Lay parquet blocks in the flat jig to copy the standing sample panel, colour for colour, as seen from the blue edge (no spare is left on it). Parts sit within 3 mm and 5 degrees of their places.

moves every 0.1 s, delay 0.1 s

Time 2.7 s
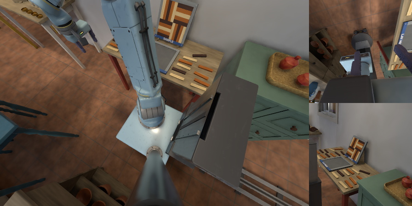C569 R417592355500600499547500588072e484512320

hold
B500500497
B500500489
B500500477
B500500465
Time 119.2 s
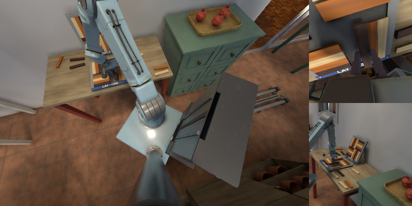C569 R424658373517598504595483528022e458539354

R504513499
R503510498
R503505498e500502503
R504501498e503500502
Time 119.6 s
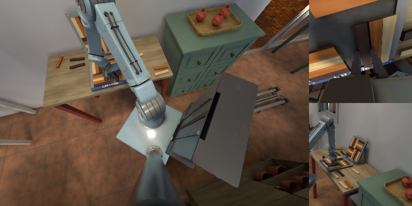C569 R425663372517599504594483528022e455542356

R503500499
R501500499500500500510
R501500499500500500508
hold
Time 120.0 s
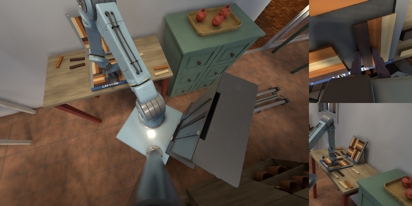C569 R426663371516599504594483528031e456542356

hold
hold
R499499500
R497497499
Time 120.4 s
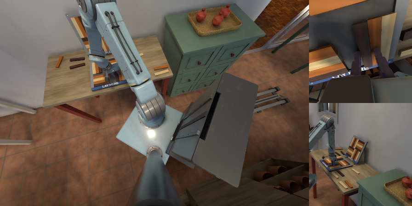C569 R426663371516599504594483528030e456542356

hold
hold
hold
R500492500
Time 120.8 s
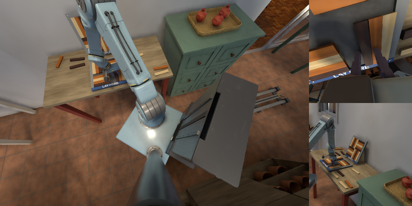C569 R425663371516599504594483528030e455542356

R501485500500499500500
R511483502499492500500
R522486505497485501500
R532488508496482501500
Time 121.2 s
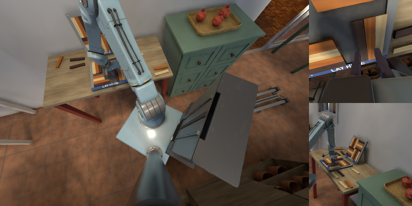C569 R428657372516599505592484536030e459538354

R538490509496481501500
R541492509497481501500
R543493509497481501500
R544495509497481501500e540493503
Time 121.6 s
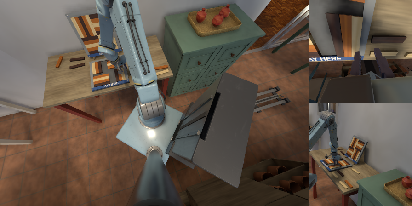C569 R444653376513599503578488561030e474533355

R545497510497481502500
R545498510497481502500
R545499510498481501500
R545499510498481501500
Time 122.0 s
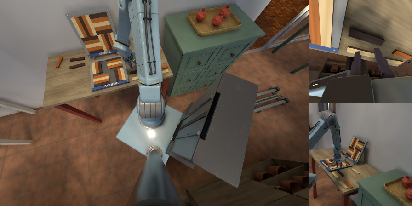C569 R464651380509600502558493581030e491531356

R544500509498482501500
R544502510498482502500
R543503510498481502500
R545504510498481501500
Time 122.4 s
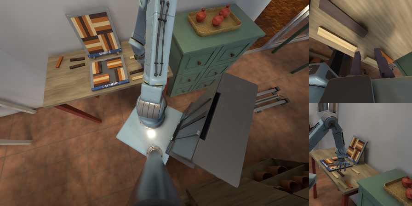C569 R482652384506600501533497594030e507530355

R544505509499481501500e541508496
R544506509499481502500
R543508509499481502500
R538510508499481502500
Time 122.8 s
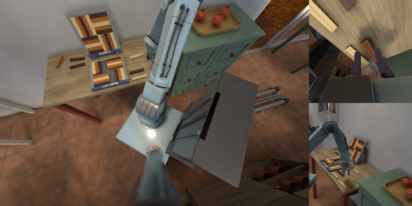C569 R501654388503600501505499600030e525534354

R532512507499482502500
R522515504499484501500
R513518503500486501500
R505512501500492501500
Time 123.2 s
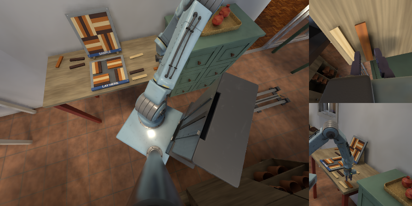C569 R513660391500600500479500598030e538540354

hold
hold
hold
R500508501
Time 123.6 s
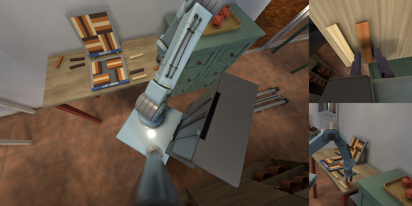C569 R514662391499600500475500597030e540542355

R500515502
R500512502
R500504500
hold
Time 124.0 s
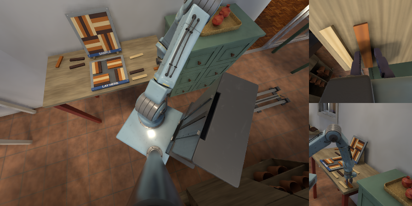C569 R514666392499600500475500597030e539545358

hold
hold
R500500500500500500470
hold
hold
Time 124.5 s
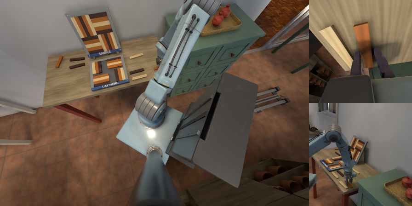C569 R514666392499600500475500597029e539545358

hold
hold
hold
R500495500
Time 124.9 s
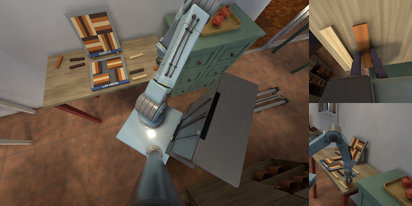C569 R514666392499600500475500597022e539545358

R500486500
R500484500
R500491500
hold
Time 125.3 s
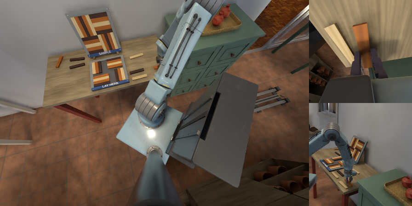C569 R514662392500600500475500597022e539542356

hold
R485493500500508500500e494496500
R470485501499516501500e485491501
R457483501499518502500
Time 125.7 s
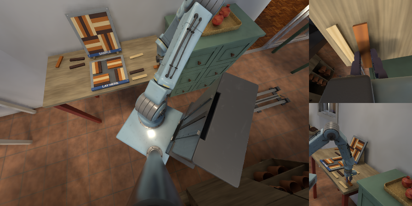C569 R512660392499600500480500598022e539541355

R450486501499518502500
R446489500499519502500
R445490501499519502500
R444491501498519502500
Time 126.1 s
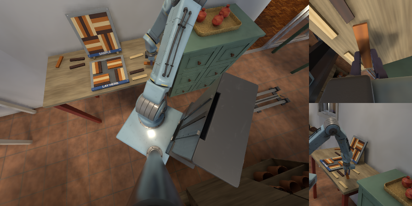C569 R492654392497600499507502600022e526537357

R443493501498519502500
R443494501498519502500e467502510
R445495501498519502500
R444497501498519502500
